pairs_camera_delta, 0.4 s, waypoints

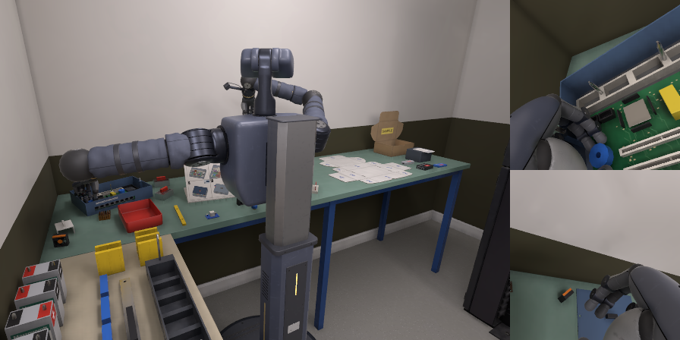R -47 -254 1498, -1 95 30, 1 -30 95, 29, tips 15 25 124, 24 69 125, 7 69 125, -10 40 66, -21 39 60. L -689 128 1236, -1 95 31, 85 17 -50, 22, tips 16 -27 124, 24 -65 125, 6 -65 126, -10 -40 66, -21 -39 59. Base. Camera 547, 1 -95 -31

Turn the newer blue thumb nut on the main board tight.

R: position x=+0 y=+0 z=+0 thumb thumb_x=+0 thumb_y=+0 thumb_z=+0 index index_x=+1 index_y=+0 index_z=-1 ring ring_x=+0 ring_y=+0 ring_z=+0 little little_x=+0 little_y=+0 little_z=+0 | L: position x=+0 y=+0 z=+0 rotation rx=-0.4 ry=+24.0 rz=+7.4 grip=-19 thumb thumb_x=+2 thumb_y=-21 thumb_z=-7 index index_x=-2 index_y=+11 index_z=-4 middle middle_x=-1 middle_y=+12 middle_z=-5 ring ring_x=+0 ring_y=+0 ring_z=-3 little little_x=+1 little_y=+0 little_z=-3 | base forward=+0 left=+0 turn_left=+0.0
